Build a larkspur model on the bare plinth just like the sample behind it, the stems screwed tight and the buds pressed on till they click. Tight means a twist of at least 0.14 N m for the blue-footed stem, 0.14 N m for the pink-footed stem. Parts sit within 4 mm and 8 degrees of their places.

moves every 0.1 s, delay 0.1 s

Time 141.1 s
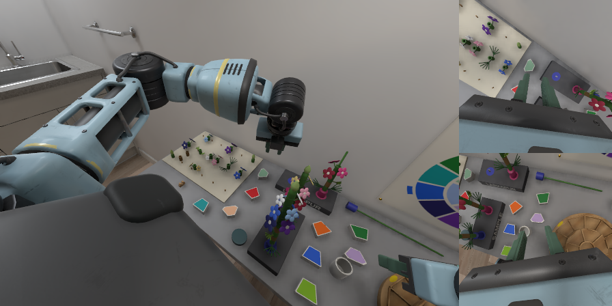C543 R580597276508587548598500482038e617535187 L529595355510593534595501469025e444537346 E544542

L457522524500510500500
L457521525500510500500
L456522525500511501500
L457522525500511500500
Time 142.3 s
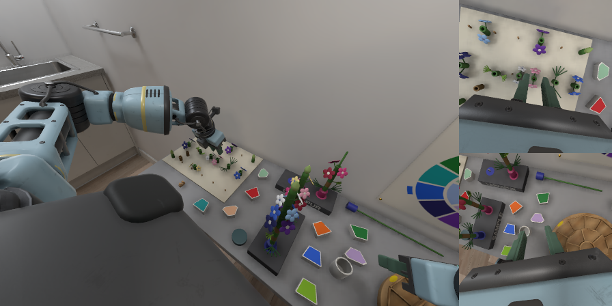C543 R580597276508587548598500482038e617535187 L486617379521594528578501437025e405546336 E544542

L500509500500499500500
L500517501500498500500
L500520501500498500500
L500518500e506502503
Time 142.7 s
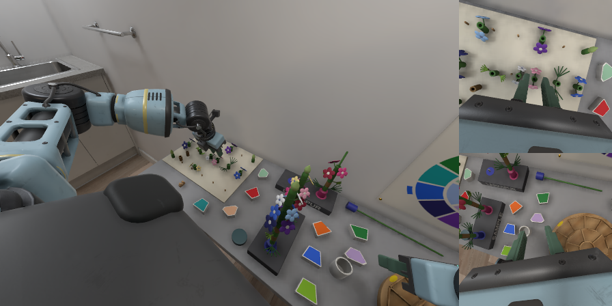C543 R580597276508587548598500482038e617535187 L486621379521594528579501439025e406547337 E544542

L499516500500499500500e506500503
L500512500
L500507499
L500503500
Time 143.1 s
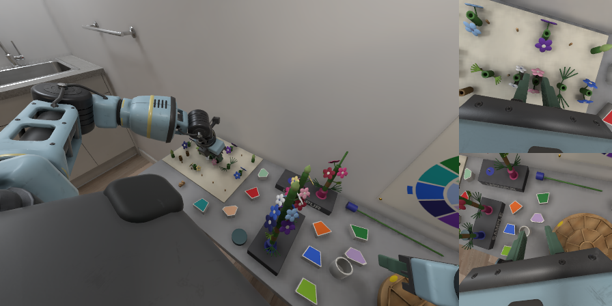C543 R580597276508587548598500482038e617535187 L486628379521594528580501439025e408547338 E544542

hold
hold
L500499500500500500475
hold
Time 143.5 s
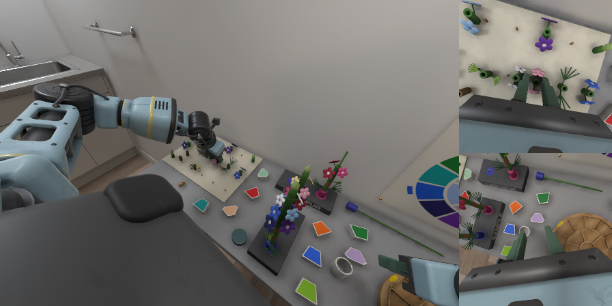C543 R580597276508587548598500482038e617535187 L486628379521594528580501439025e408547338 E544542

L500500500
hold
hold
hold
L500489500
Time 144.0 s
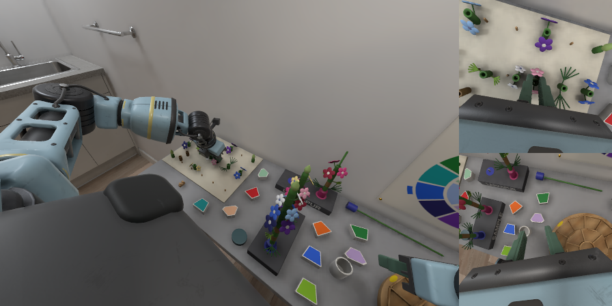C543 R580597276508587548598500482038e617535187 L486628379521594528580501439013e408547338 E544542

L501478499
L505469497500501500500
L512465494500503500500
L526467488500507500500
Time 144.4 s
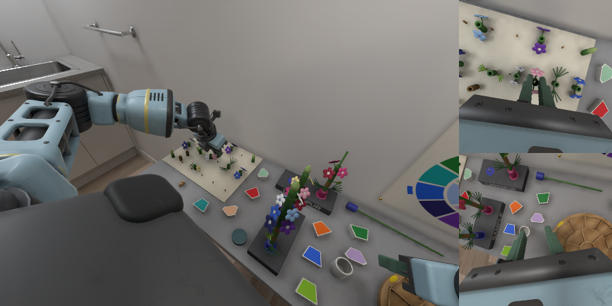C543 R580597276508587548598500482038e618535187 L489616378521594528578501438013e406545337 E544542

L538471483500510500500
L544474480500511501500e528489512
L545474479500511500500e532487512
L545474479499511500500
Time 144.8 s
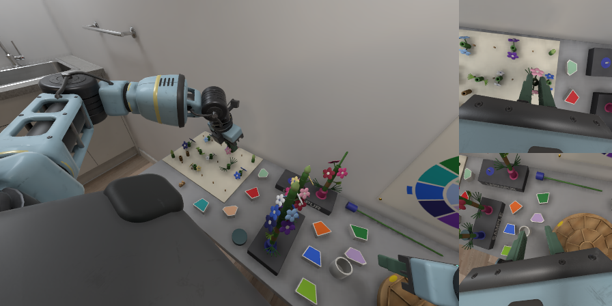C542 R580597276508587548598500482038e617535187 L506604370525594525568501426013e417541342 E544542

L544475478499511500500
L544473479500511500500
L544475479500511500500
L545474478500512499500e538486504
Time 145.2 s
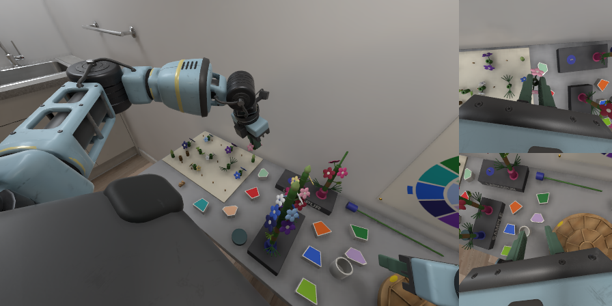C543 R580597276508587548598500482038e617534187 L523594362528594520556501417013e429537344 E544542

L544475479500512500500e539485501
L545473479500511500500e540486499
L545474479500511499500e541488497
L544475479500511499500e540489495
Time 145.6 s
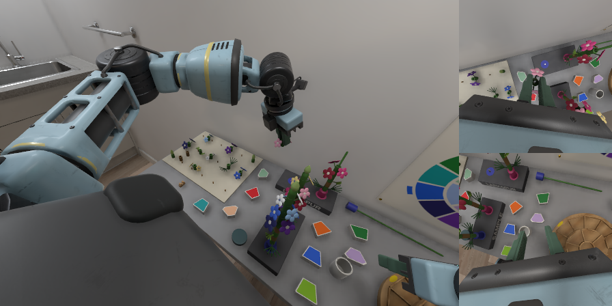C542 R580597276508587548598500482038e617535187 L545582351532594514539500408013e451530345 E544542

L543475479500511500500e541488492
L540476480500510500500
L534480483501509500500
L525485488501507499500
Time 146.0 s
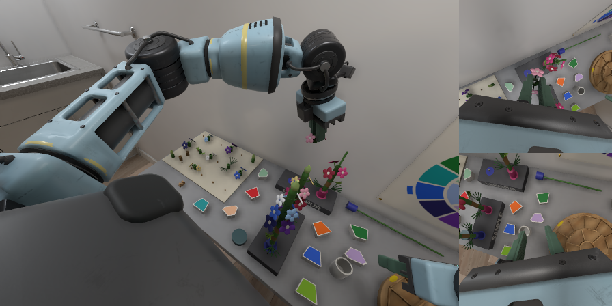C542 R580597276508587548598500482038e617535187 L562572343533594509525500403013e467526341 E544542

L516490492500504499500
L507495497
L502499499500501500500
hold
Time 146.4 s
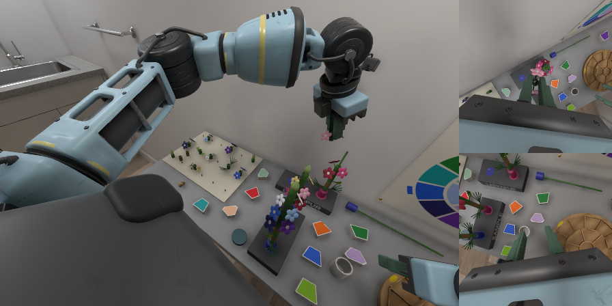C543 R580597276508587548598500482038e617535187 L567569341534594507521500402013e471525340 E544542

hold
L509502495
L518503489
L524505486
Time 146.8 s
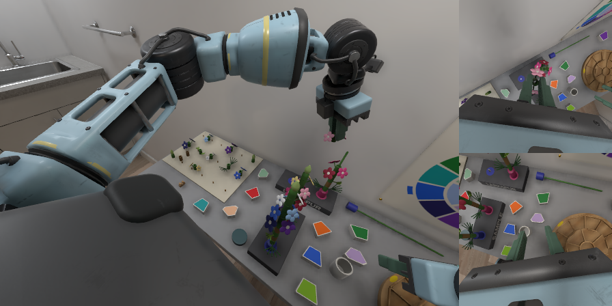C543 R580597276508587548598500482038e618535187 L571570339534594507520500402013e475525338 E544542

L523506487
L515509491
L507512496
L502514500
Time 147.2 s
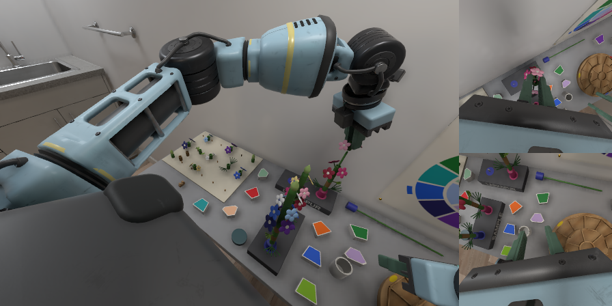C542 R580597276508587548598500482038e617535187 L577573335534594507521500402013e482527336 E544542

L500517500
L500523500
L500527500
L500523500
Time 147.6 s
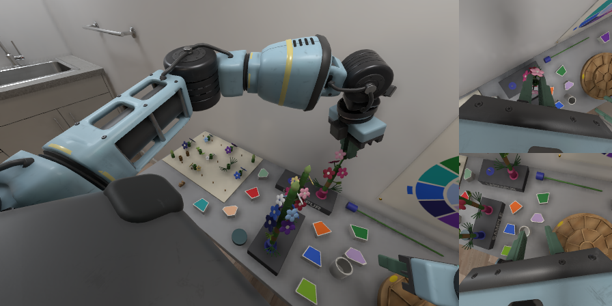C543 R580597276508587548598500482038e617535187 L577583335534594507520500402013e482531337 E544542

L500516500e499504501
L500508500
hold
hold
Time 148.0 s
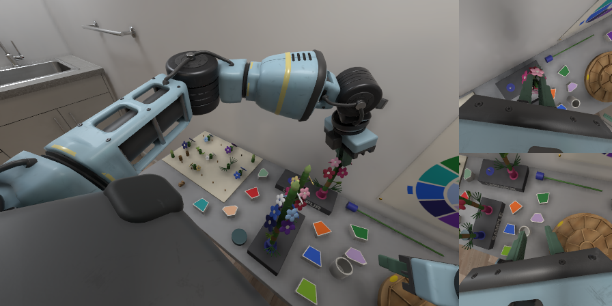C543 R580596276508587548598500482038e617534187 L577587335534594507520500402013e482532337 E544542

hold
L500500500500500500518
hold
hold
hold
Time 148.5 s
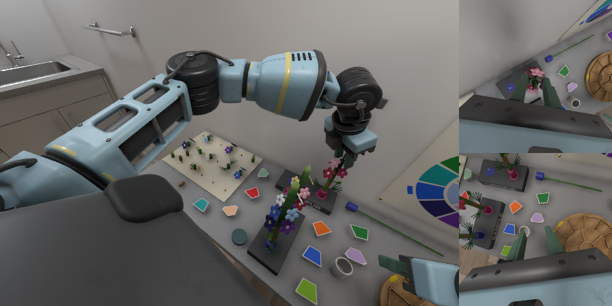C543 R580596276508587548598500482038e617534187 L577587335534594507520500402031e482532337 E544542

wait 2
L497492499
L493483499500500500494
L487477500500498500500
L481479502500494500500
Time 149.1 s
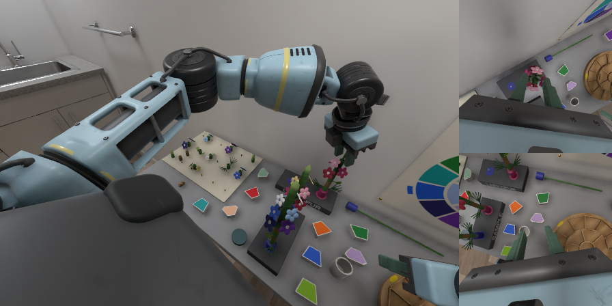C543 R580597276508587548598500482038e617534187 L575582334534594508521500402025e479529338 E544542

L475490506500488500500
L471504509499483500500
L470511511499481500500
L470512511500481501500
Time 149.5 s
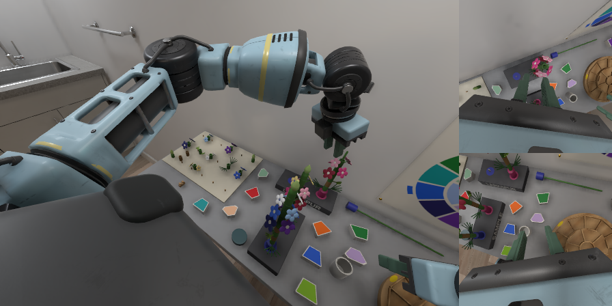C543 R580597276508587548598500482038e617534187 L564580337532594514540500408025e469528341 E544542

L471512511500482501500
L470511511500482500500
L469512511500481500500e480499504
L470511511500481500500
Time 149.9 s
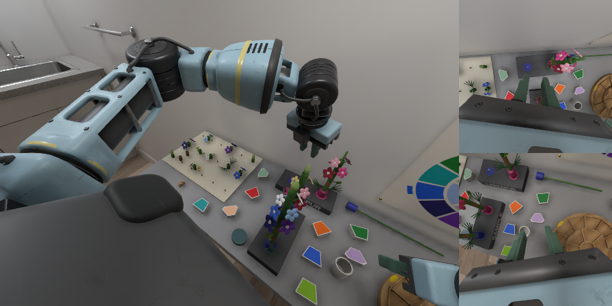C543 R580597276508587548598500482038e617534187 L551585342527594523564500423025e459528343 E544542

L470511511500481500500
L470512511500481501500
L470511510500481501500
L469511510500481500500
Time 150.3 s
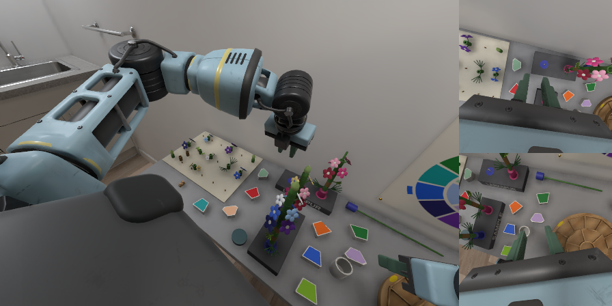C543 R580597276508587548598500482038e617535187 L538590347519594530583501444025e451530345 E544542

L469511511500481500500
L469512511500481501500e481503501
L470512510500482500500e483502500
L470511510500481500500
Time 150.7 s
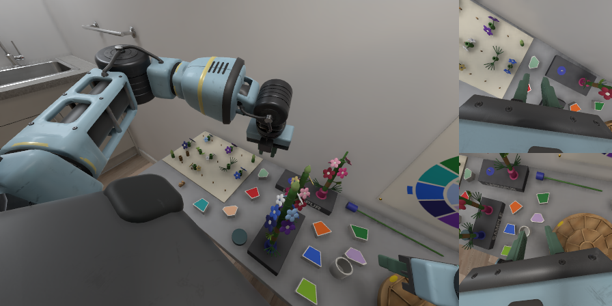C543 R580597276508587548598500482038e617535187 L526594351511594534594501467025e445531345 E544542

L469511510500481500500
L469511510500481501500
L469512509499481501500
L469512509499481500500
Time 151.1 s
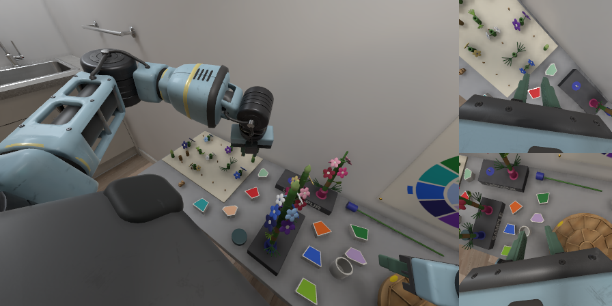C543 R580596276508587548598500482038e617534186 L511599355500593536600501498025e435534345 E544542

L469512509500481500500
L469511510501481500500
L470511509500482500500e484503497
L470511509500482500500
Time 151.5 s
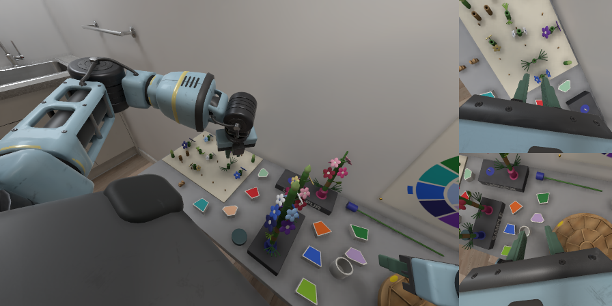C543 R580596276508587548598500482038e617534186 L497604359490593534596501527025e426537344 E544542

L470511509500481500500
L469512509500481501500
L469511509500481501500
L470511508500481500500
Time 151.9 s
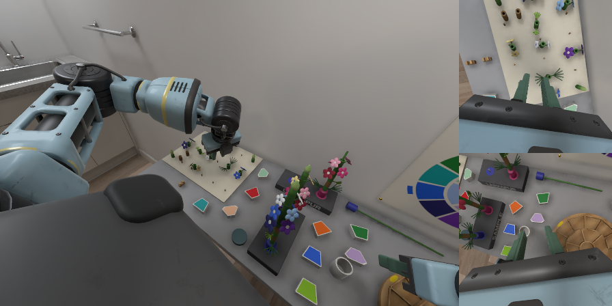C543 R580596276508587548598500482038e617534186 L484609363480593530585501553025e419540342 E544542

L469511508500481500500
L469511508500481500500
L471511508500482500500
L473510508500483500500
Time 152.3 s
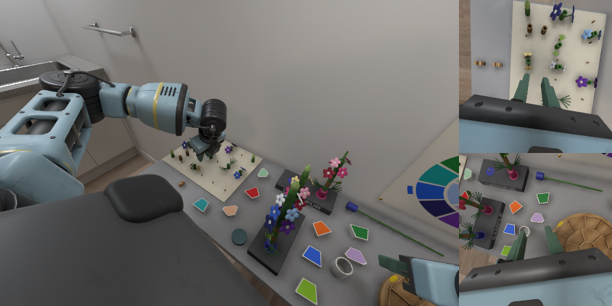C543 R580596276508587548598500482038e617534186 L471614367472593523566501575025e412543339 E544542

L478508506500486500500
L485505504500491500500
L493503502500496500500
hold
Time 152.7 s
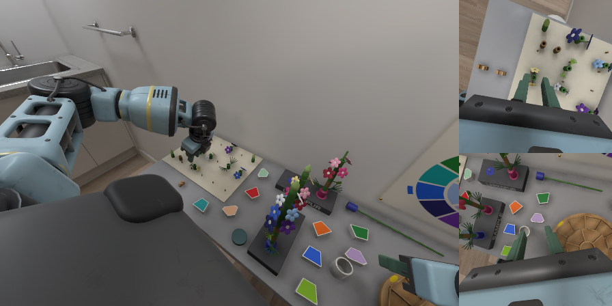C543 R580596276508587548598500482038e617534186 L462617369469593518552501585025e408544338 E544542

hold
hold
L501509499e504498502
L501517499
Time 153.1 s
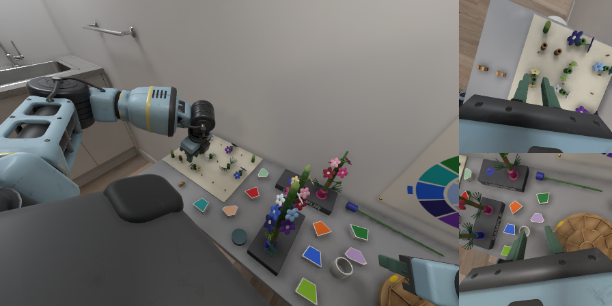C542 R580596276508587548598500482038e617534187 L462618369469593518552501585025e409544338 E544542

L500519500
L500518500
L501516500500500500500
L500513500
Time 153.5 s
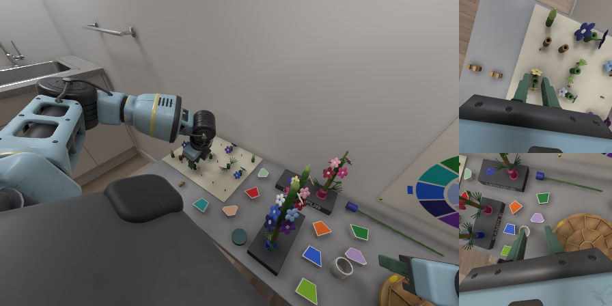C543 R580596276508587548598500482038e617534187 L463626369468593518552501585025e411545339 E544542

L500508500
L500502500
hold
hold
L500500500500500500475
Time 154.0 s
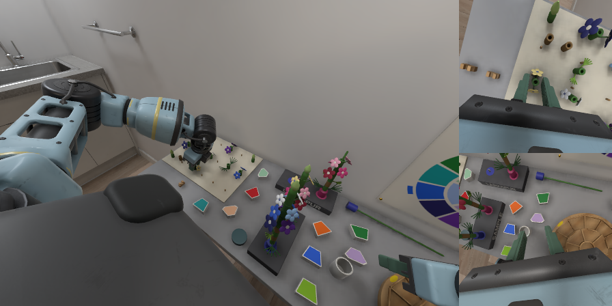C543 R580596276508587548598500482038e617534187 L462628369468593518552501586025e411546339 E544542

hold
hold
hold
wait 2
L500490500
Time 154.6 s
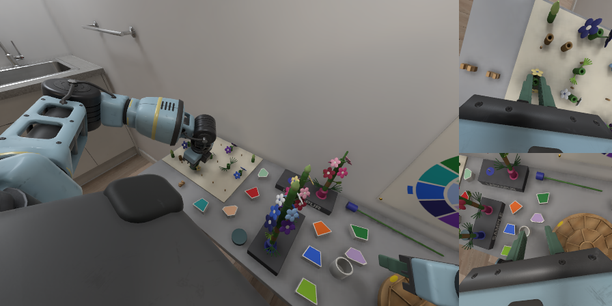C543 R580596276508587548598500482038e617534187 L462628369468593518552501586013e411546339 E544542

L501478500
L506469498500501500500
L512467495500503501500
L526470491500506501500
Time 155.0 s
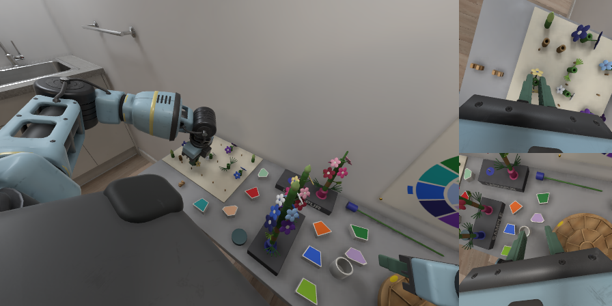C543 R580596276508587548598500482038e617534187 L464618368469593519553501585013e410543339 E544542

L539476486499509500500e526488510
L546478483499511500500e533486511
L547479483500512500500e536487510
L547480483500512500500e539490509
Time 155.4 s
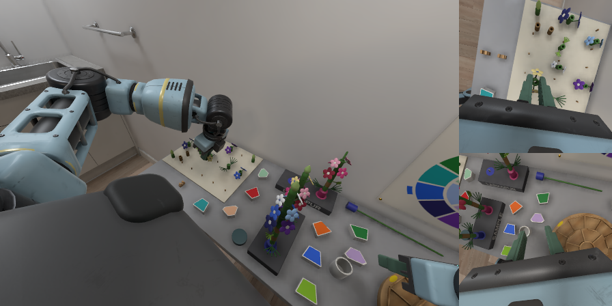C543 R580597276508587548598500482038e617535187 L481608362471593522564502577013e424539344 E544542

L547480483500512500500e539490507
L546479483500512500500e540487505
L548478484500512499500
L547479483500511500500
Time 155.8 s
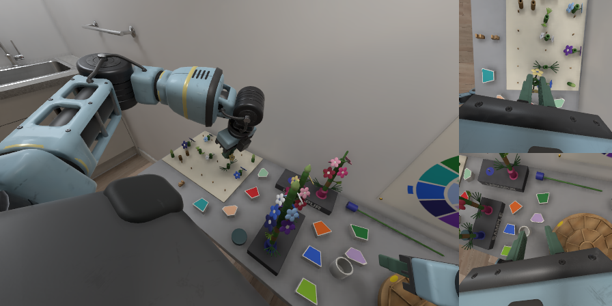C543 R580596276508587548598500482038e617534186 L501598355476593527577501564013e441533345 E544542

L547479483500511500500
L547479483500512500500
L547480483500512500500
L547480483500512499500e540488490
